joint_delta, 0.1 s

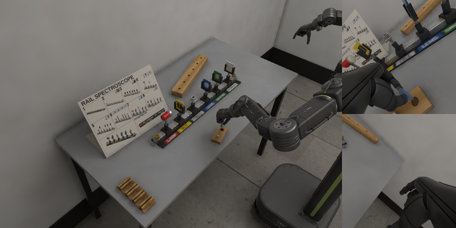R joints 121 96 -120 124 69 -61 33, 441 -391 211, 0 0 -100, 100 0 0, 52, tips 13 -4 105, 12 83 105, 6 36 62, -8 34 55, -18 33 50. L joints 53 82 -78 120 36 -53 72, 454 371 71, 0 0 -100, -97 -24 0, 1, tips 13 -31 104, 13 -51 105, 5 -37 56, -8 -34 51, -18 -33 46. Torso joints 778. Base. Camera -27 1262 1113, 48 -52 -71, -73 -68 -1

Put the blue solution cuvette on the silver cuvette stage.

R500498499499500501500501t500500500i500500500m500500500r500500500l500500500 L568460540423665475348499t501489496i502510497m500500499r500500498l500500499 B500500500
